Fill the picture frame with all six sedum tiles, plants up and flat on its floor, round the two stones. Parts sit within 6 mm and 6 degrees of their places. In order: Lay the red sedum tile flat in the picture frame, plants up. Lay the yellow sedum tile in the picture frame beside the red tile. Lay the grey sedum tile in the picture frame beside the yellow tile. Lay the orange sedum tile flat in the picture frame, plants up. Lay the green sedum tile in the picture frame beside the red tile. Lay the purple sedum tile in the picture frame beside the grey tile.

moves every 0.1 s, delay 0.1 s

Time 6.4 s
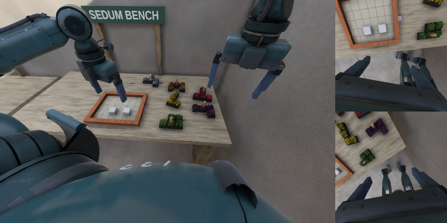C547 R549550320500600500592500460110e590482259 L449570335500600500592500460110e386534299 E525548

hold
B501501502
B502505506
B505510512
B508514518
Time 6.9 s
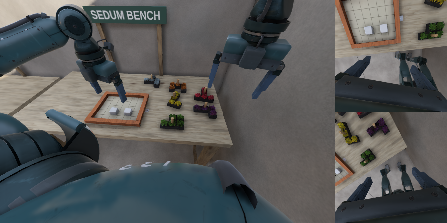C547 R549550320500600500592500460110e590482259 L449570335500600500592500460110e386534300 E525548

B510518524
B511523528
B513527533
B515529537
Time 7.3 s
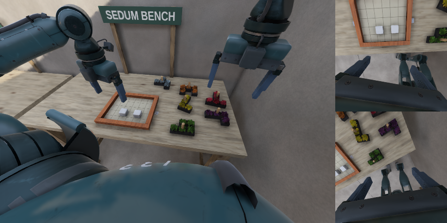C547 R549550320500600500592500460110e591482257 L449570335500600500592500460110e388534300 E525548

B516532541
B517534543
B517536545
B518537546
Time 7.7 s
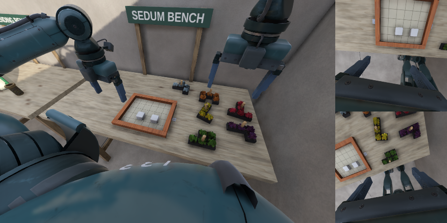C547 R549550320500600500592500460110e592482256 L449570335500600500592500460110e389534299 E525548

B518537547
B518537547
B517536545
B517534543
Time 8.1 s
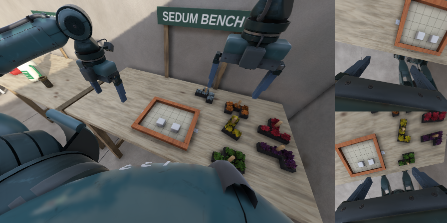C547 R549550320500600500592500460110e592482256 L449570335500600500592500460110e389534299 E525548

B516532541
B515530538
B513527534
B511523529
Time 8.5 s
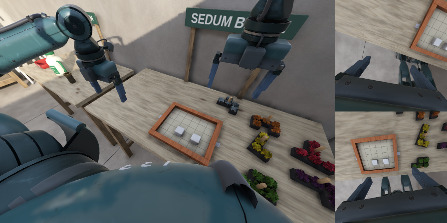C547 R549550320501600500592500460110e591482256 L449570335500600500592500460110e388534299 E525548

B510519524
B508514519
B505510513
B503506507
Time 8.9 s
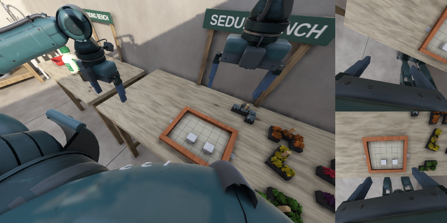C547 R549550320501600500592499460110e590482258 L449570335500600500592500460110e387534299 E525548

hold
hold
hold
hold
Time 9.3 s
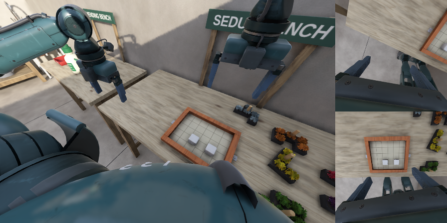C547 R549550320500600500592500460110e590482259 L449570335500600500592500460110e386534299 E525548

hold
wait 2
E499500
E484500
E456500
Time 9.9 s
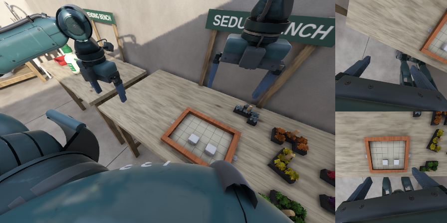C547 R549550320500600500592500460110e590482259 L449570335500600500592500461110e386534299 E525548

E422500
E394501
E380501
E382501
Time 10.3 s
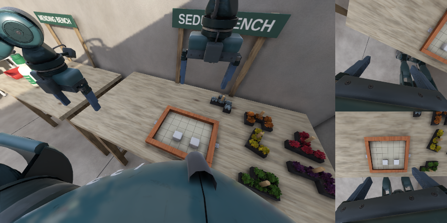C547 R523550329500600500599500487110e580482282 L424570316500600500599500487110e373534264 E509548

E401501
E434500
hold
hold
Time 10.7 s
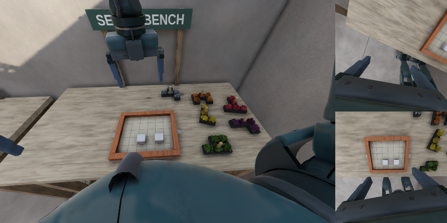C547 R480550328500600501595500532110e551482310 L396570272500600500595500532110e373534204 E483548

hold
hold
hold
hold
R507503503500501500460
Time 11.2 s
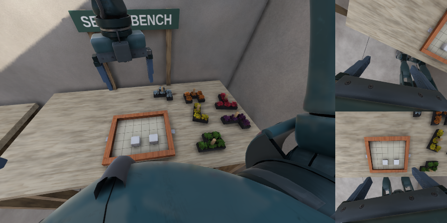C547 R475550326500600501593500536110e548482312 L394570267500600500593500536110e374534197 E480548

R516507508500503500460
R529513515500506500460
R541518520500508500460
R548521524500510500460e543515511
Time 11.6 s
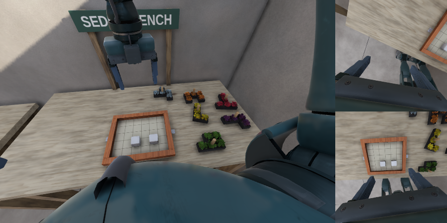C547 R482553330500600501595500532088e554483314 L394570267500600500593500536110e375534197 E480548

R551523525500510500500e547525515
R551524525499510500500e549532515
R551523526500510500500e548536511
R551523526500511499500e545535505
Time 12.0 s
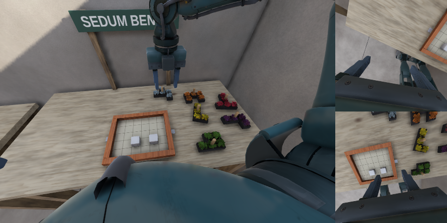C547 R504563341499600500599501517052e574493320 L394570267500600500593500536110e374534197 E480548

R551523525500511499500e542536501
R551522525500510499500e538534497
R551523526500510499500e535532493
R551523526501510500500
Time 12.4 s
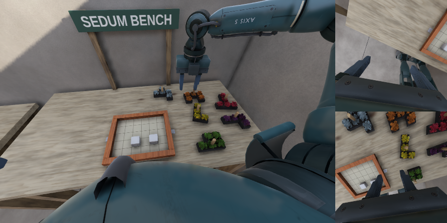C547 R527574353500600500600500501048e593509321 L394570267500600500593500536110e374534197 E480548

R551523526501510500500e527527489
R551522526500510499500e522525490
R551523526500510499500e517519491
R551523525500510500500e513514492
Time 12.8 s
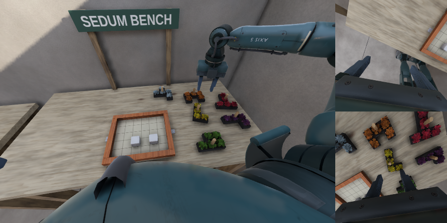C547 R549584366500600500599500485048e606521317 L394570267500600500593500536110e374534197 E480548

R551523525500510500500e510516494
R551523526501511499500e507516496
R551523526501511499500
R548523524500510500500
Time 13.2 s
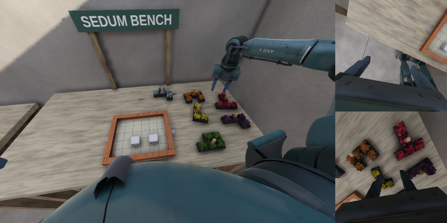C547 R572594377500600500595500469048e610528314 L394570267500600500593500536110e374534197 E480548

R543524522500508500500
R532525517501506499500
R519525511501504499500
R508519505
